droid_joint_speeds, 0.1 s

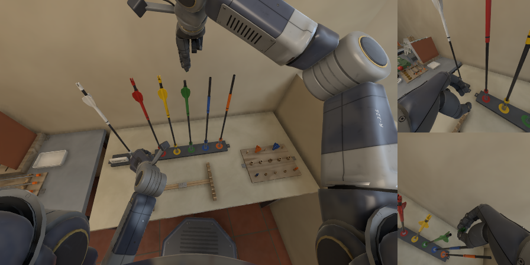R joints 4 107 -72 71 69 -92 54, 547 59 540, 0 0 -100, 98 19 0, 2, tips 15 37 124, 23 54 125, 7 53 126, -11 43 56, -22 42 51. L joints -1 -20 -19 125 -47 -74 90, 386 214 217, 45 -10 -89, -42 -90 -11, 22, tips 16 -28 125, 24 -66 125, 7 -65 126, -10 -40 66, -21 -39 60. Torso joints 638. Base. Camera 106 3 790, 59 2 -81, 4 -100 0

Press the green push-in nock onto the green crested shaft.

[-0.13, 0.03, -0.17, 0.08, -0.15, -0.12, 0.38, 1.00, 0.000, 0.000, 0.000, 0.000, 0.000, 0.000, 0.000, 0.000, 0.000, 0.000, 0.000, 0.000, 0.000, 0.000, 0.000, 0.00, 0.00, 0.00, -0.01, 0.00, 0.01, 0.01, 0.76, 0.000, 0.000, 0.000, 0.000, 0.000, 0.000, 0.000, 0.000, 0.000, 0.000, 0.000, 0.000, 0.000, 0.000, 0.000, 0.003, 0.000, 0.000, 0.00]
